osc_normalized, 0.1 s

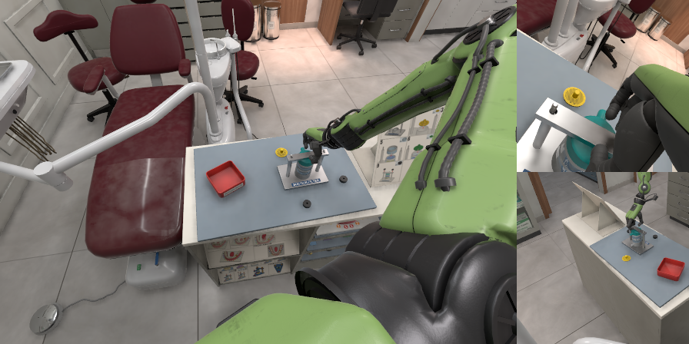R 454 -440 135, 3 9 -100, 94 -33 0, 20, tips 17 22 106, 17 71 108, 6 44 74, -10 40 66. Base. Camera 112 -38 722, 50 -30 -81, -52 -86 0

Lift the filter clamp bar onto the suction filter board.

[-0.001, -0.001, -0.024, 0.000, 0.000, 0.000, 0.58, 0.000, 0.000, 0.000, 0.000, 0.000, 0.000, 0.000, 0.000, 0.000, 0.000, 0.000, 0.000, 0.000, 0.000, 0.000]
